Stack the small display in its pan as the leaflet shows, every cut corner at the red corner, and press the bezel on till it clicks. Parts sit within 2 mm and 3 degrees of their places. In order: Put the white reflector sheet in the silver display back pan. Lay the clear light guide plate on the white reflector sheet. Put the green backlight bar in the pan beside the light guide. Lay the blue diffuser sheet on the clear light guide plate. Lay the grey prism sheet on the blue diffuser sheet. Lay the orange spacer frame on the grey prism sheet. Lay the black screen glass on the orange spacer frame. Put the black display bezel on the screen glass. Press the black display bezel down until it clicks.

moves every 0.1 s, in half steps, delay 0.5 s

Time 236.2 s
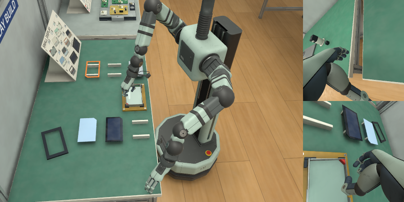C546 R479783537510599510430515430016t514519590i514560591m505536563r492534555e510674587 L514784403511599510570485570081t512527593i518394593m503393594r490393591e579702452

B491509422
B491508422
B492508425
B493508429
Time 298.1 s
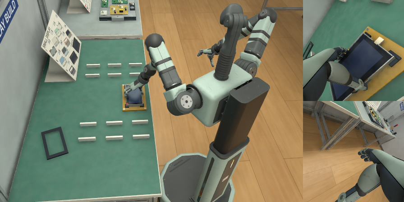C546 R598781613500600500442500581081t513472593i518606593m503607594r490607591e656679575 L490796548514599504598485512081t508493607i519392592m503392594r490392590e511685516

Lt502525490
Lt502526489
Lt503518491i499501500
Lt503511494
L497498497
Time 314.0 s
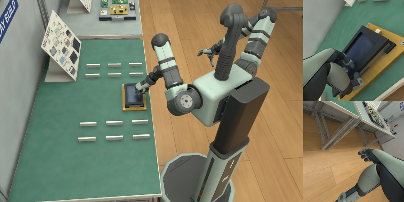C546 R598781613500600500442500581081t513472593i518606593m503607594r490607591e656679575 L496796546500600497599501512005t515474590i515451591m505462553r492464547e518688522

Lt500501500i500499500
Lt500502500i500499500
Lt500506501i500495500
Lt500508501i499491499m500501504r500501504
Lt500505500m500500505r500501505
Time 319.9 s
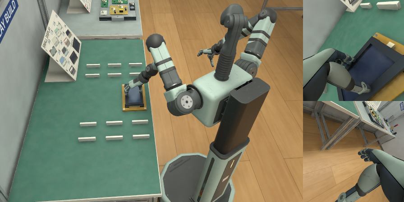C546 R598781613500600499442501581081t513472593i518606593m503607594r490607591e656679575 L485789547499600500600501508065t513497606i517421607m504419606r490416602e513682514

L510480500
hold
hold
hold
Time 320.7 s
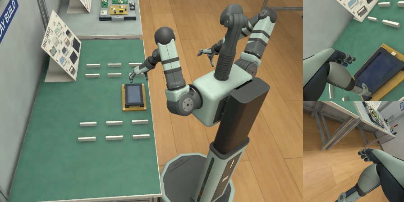C546 R598781613500600500442501581081t513472593i518606593m503607594r490607591e656679575 L493766547498600500600502509075t513505605i518420607m504417605r490416602e521669504

hold
hold
hold
hold
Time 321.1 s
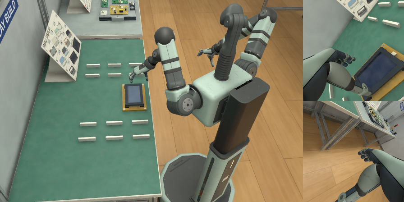C546 R598781613500600500442500581081t513472593i518606593m503607594r490607591e656679575 L493766547498600500600502509075t513505605i518420607m504417605r490416602e521669504

hold
hold
hold
hold
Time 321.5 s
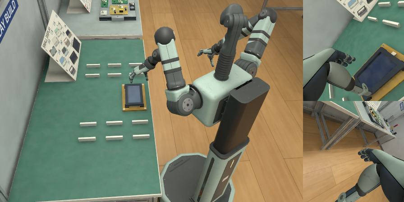C546 R598781613500600500442500581081t513472593i518606593m503607594r490607591e656679575 L493766547498600500600502509075t513505605i518420607m504417605r490416602e521669504

done
